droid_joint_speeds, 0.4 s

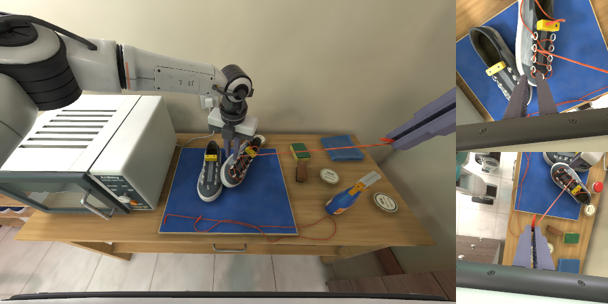R joints 104 70 -57 121 120 -111 -30, 329 -272 435, 14 20 -97, 99 1 15, 5. L joints 104 4 -114 76 -75 70 47, 506 -12 190, 8 0 -100, -36 -93 -3, 16. Torso joints 363. Base. Head 0 49. Camera 148 0 609, 66 0 -75, 0 -100 0

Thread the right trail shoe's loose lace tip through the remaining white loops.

[-0.22, 0.08, -0.06, -0.18, -0.33, 0.11, -0.39, 1.00, 0.00, 0.00, 0.00, -0.01, 0.00, 0.00, 0.00, 0.88, 0.000, 0.000, 0.000, 0.000, 0.00, 0.00]
